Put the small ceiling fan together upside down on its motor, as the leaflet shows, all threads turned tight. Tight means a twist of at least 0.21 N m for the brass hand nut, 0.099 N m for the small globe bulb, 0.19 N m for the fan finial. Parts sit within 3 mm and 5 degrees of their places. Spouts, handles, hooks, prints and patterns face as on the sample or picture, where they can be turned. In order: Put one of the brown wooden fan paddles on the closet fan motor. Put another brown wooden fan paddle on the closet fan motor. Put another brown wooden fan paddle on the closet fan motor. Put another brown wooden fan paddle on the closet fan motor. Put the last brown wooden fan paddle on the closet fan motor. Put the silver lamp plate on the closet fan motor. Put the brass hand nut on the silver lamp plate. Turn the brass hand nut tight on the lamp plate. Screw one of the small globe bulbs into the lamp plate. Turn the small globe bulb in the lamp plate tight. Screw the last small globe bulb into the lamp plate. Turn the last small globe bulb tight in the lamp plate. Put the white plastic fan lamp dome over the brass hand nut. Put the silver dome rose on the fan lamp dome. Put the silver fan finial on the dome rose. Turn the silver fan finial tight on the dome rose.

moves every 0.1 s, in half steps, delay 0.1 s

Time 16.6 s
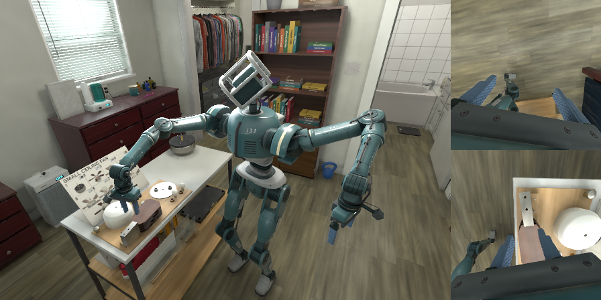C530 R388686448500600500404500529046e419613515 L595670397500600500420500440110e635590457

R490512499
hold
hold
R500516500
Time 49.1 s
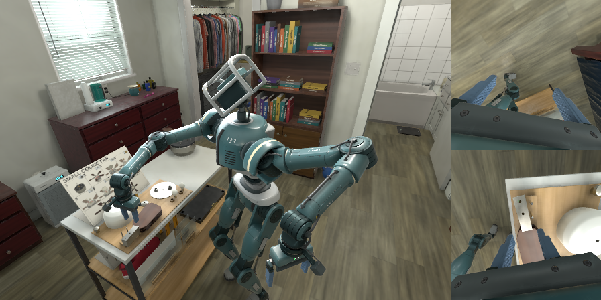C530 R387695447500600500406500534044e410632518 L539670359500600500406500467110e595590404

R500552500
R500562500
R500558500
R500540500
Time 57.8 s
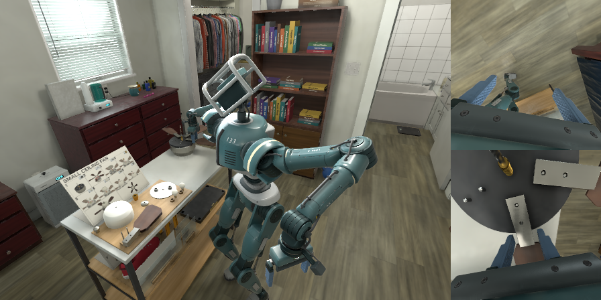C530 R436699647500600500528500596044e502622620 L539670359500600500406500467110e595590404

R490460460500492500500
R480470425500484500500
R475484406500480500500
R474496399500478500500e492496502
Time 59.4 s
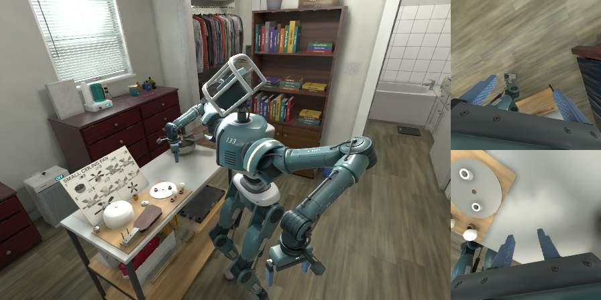C530 R416692566500600501469499595044e467620621 L539670359500600500406500467110e595590404

R474502395498476501500
R474502395498476501500
R472504396500478500500
R472502396500478500500e400510430
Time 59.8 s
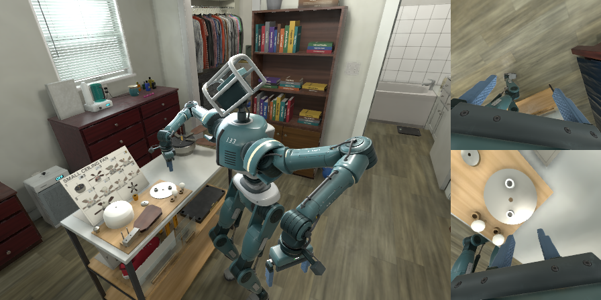C530 R410693543500600500452500588044e443624612 L539670359500600500406500467110e595590404

R474502395498478501500e409506421
R475502397498478501500e419500419
R474502395500478500500e426506409
R472500396500478500500e435508405
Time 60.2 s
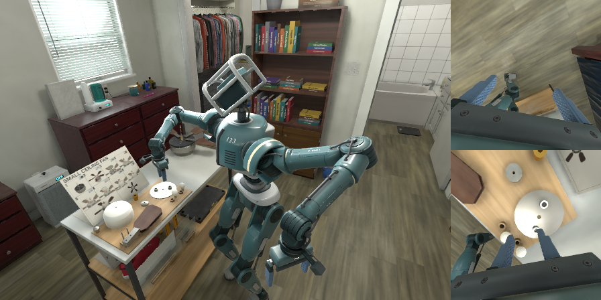C530 R404693520500600501438500579044e423625595 L539670359500600500406500467110e595590404

R474504395498476501500e444506402
R475502397498476501500
R475500397498478501500
R475502397500478500500
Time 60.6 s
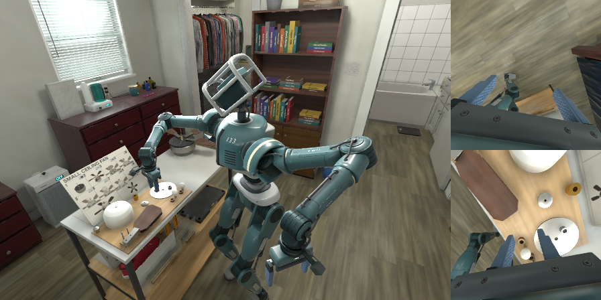C530 R399694497500600501425500567044e410627573 L539670359500600500406500467110e595590404

R475502397500478500500
R475502397498478501500
R473502398498478501500
R474502399500478500500
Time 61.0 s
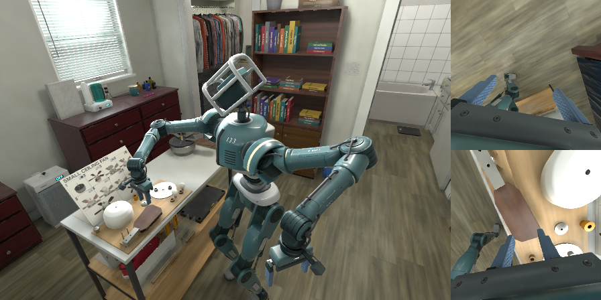C530 R393694474500600500415500553044e405628550 L539670359500600500406500467110e595590404

R474502399500478500500
R475502406498478501500
R479502424498482501500
R486502447499488503500
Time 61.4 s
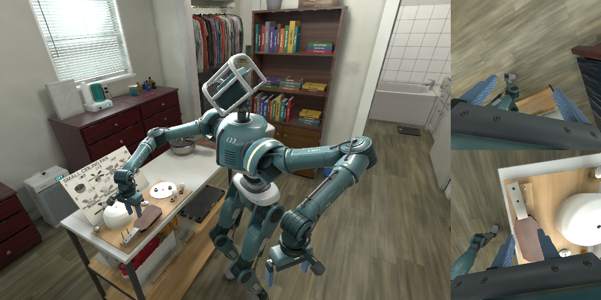C530 R388695452501600500408501538044e407630526 L539670359500600500406500467110e595590404

R492500475499494503500
R497500493
hold
R498500501500500500500
hold
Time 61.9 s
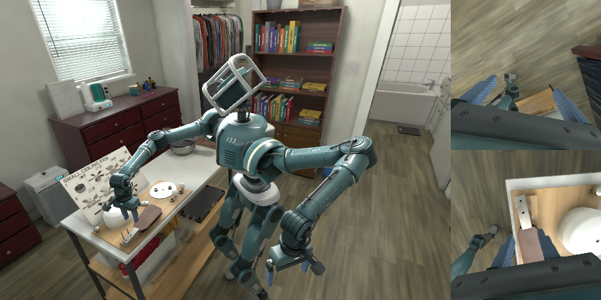C530 R387695447500600500406500534044e410630518 L539670359500600500406500467110e595590404

hold
R500520500
R500542500
R501566502
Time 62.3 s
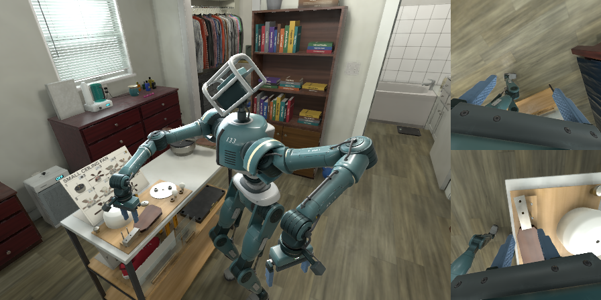C530 R386696447500600500406500534044e410631518 L539670359500600500406500467110e595590404

R500578500
R500568500
R500550500
R500524500
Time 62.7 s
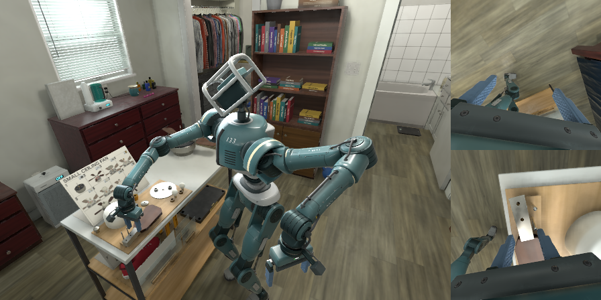C530 R386712447500600500406500534044e412639515 L539670359500600500406500467110e595590404

R500508500
R500500500
hold
R500498500500500500460
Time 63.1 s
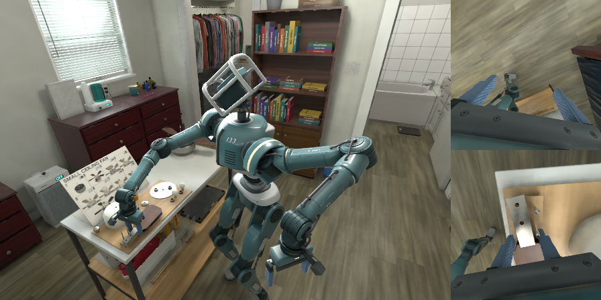C530 R386715447500600500406500534044e413641515 L539670359500600500406500467110e595590404

R500498500500500500460
R500500500500500500460
hold
R500500500
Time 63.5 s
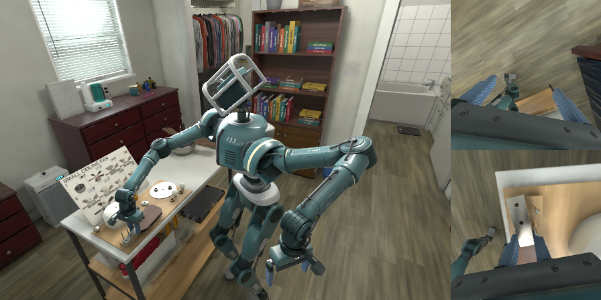C530 R386715447500600500406500534027e413640515 L539670359500600500406500467110e595590404

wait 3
R500482500
R500462500
R499450498
R500446500
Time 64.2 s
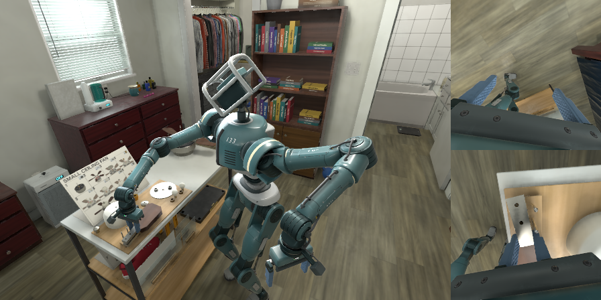C530 R386711447500600500406500534026e412639516 L539670359500600500406500467110e595590404

R500444500
R500442504500502500500
R500438522500514500500
R498438543500526500500
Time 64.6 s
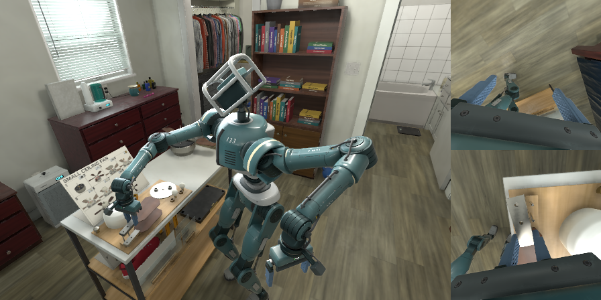C530 R386699448500600500406500535026e410632518 L539670359500600500406500467110e595590404

R499458558500534500500
R500482564499538498500
R499492567499538498500
R499494567500538500500e492488571
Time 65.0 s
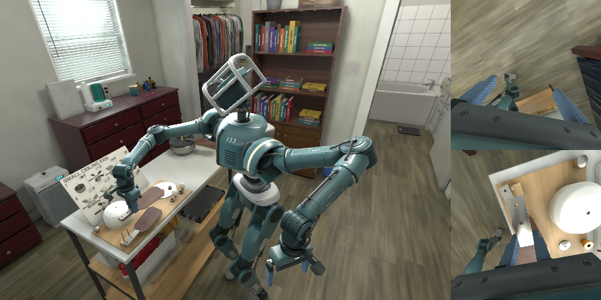C530 R386690459500600500417500556026e406628532 L539670359500600500406500467110e595590404

R500494564500538500500
R500494564500538500500
R498492565500538500500
R501494566500538500500
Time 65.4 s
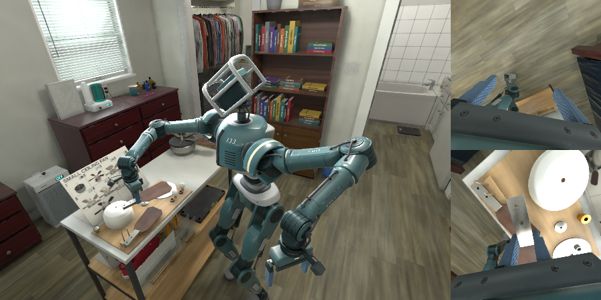C530 R386689474500600500437500578026e404626547 L539670359500600500406500467110e595590404

R501494566500538500500
R501494566500538500500
R499494567500538500500
R498494565500538500500
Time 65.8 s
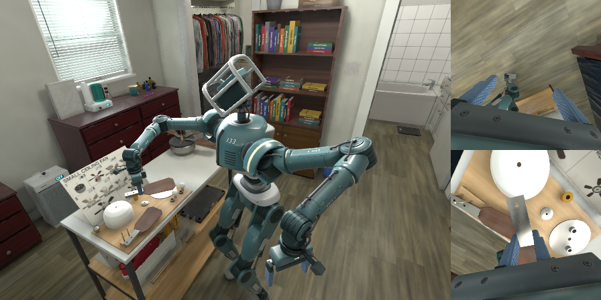C530 R386688489500600500463500593026e406625561 L539670359500600500406500467110e595590404

R498494565500540500500
R501494566502538499500
R501494566502538499500
R501492566500538500500
